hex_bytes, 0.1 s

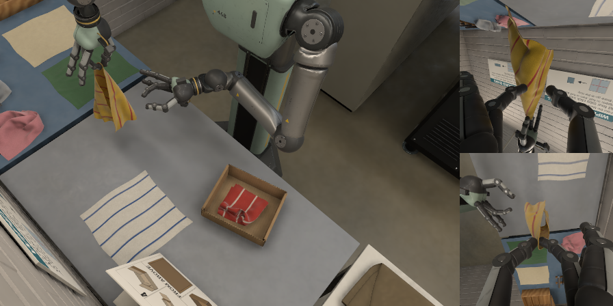R -291 798 740, 0 100 0, -72 0 -69, 0, tips 0 -6 145, 23 78 145, 0 10 148, -23 87 141. L -184 983 763, -93 7 -36, 36 -1 -93, 30, tips 0 25 145, 23 -101 131, 0 -23 147, -23 -102 129. Base. Camera 1202, 7 86 50, 100 -8 0

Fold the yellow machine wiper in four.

800800800800800800FFF800800800800800800800800800800800800800800800800800800C32800800800800800800800800800800800800800800800
